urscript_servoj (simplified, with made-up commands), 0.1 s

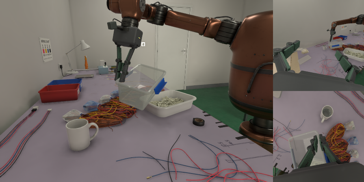R joints 88 98 -87 85 -81 75 0, 564 -559 257, 22 -11 -97, 9 -99 13, 9. L joints 40 49 -4 107 -67 56 -58, 552 104 476, 31 -95 -7, -89 -26 -38, 138. Torso joints 391. Camera 1030 -198 373, -81 -50 -29, -52 85 -1
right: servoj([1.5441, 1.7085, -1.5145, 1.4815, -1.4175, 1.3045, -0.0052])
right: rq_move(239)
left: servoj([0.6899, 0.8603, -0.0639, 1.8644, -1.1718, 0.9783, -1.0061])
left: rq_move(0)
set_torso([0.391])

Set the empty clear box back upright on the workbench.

right: servoj([1.4481, 1.8240, -1.5383, 1.6310, -1.3557, 1.0603, 0.1609])
right: rq_move(255)
left: servoj([0.6899, 0.8610, -0.0641, 1.8655, -1.1731, 0.9772, -1.0045])
